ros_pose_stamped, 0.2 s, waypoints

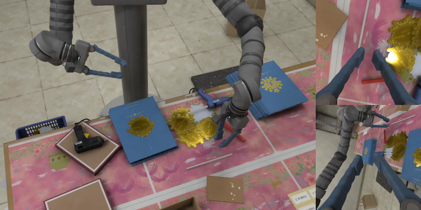R 492 -26 315, 12 94 -33, 46 -35 -82, 26. L 641 330 81, 11 -18 -98, -94 -35 -4, 19. Camera 1278 51 1109, -62 4 -78, 5 100 1
right_pose: {position: {x: 0.4918, y: -0.0259, z: 0.3148}, orientation: {x: -0.800, y: -0.160, z: -0.182, w: 0.548}}
right_gripper: {position: 0.0257}
left_pose: {position: {x: 0.6407, y: 0.3299, z: 0.0813}, orientation: {x: 0.815, y: -0.570, z: 0.099, w: 0.044}}
left_gripper: {position: 0.0191}

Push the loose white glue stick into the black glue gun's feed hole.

right_pose: {position: {x: 0.5193, y: 0.0067, z: 0.2831}, orientation: {x: -0.861, y: -0.048, z: -0.090, w: 0.498}}
left_pose: {position: {x: 0.6731, y: 0.3255, z: 0.0546}, orientation: {x: 0.806, y: -0.590, z: 0.035, w: 0.021}}
